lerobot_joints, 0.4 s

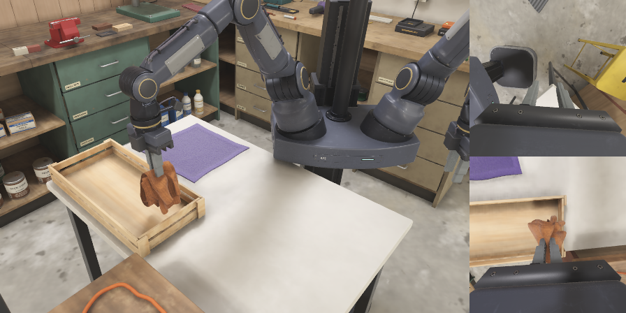R joints 19 28 -31 75 5 67 -8, 423 -541 968, 4 7 -100, 63 78 8, 8. L joints 9 15 17 120 -30 53 -62, 367 210 944, 0 0 -100, 100 1 0, 35. Torso joints 503. Base. Camera 1171 -321 1528, -82 -3 -57, -4 100 0
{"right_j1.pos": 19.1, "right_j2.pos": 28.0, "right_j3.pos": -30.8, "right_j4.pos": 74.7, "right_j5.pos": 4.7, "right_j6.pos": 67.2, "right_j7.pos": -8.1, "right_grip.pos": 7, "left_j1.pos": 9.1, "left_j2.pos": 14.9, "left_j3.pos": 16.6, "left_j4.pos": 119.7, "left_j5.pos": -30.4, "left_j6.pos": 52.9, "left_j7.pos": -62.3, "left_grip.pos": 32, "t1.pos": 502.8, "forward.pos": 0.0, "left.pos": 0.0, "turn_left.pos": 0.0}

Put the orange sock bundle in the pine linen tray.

{"right_j1.pos": 38.5, "right_j2.pos": 34.7, "right_j3.pos": -24.6, "right_j4.pos": 66.4, "right_j5.pos": 19.2, "right_j6.pos": 69.9, "right_j7.pos": -23.8, "right_grip.pos": 4, "left_j1.pos": 9.0, "left_j2.pos": 14.9, "left_j3.pos": 16.6, "left_j4.pos": 119.7, "left_j5.pos": -30.5, "left_j6.pos": 53.0, "left_j7.pos": -62.2, "left_grip.pos": 32, "t1.pos": 502.8, "forward.pos": 0.0, "left.pos": 0.0, "turn_left.pos": 0.0}
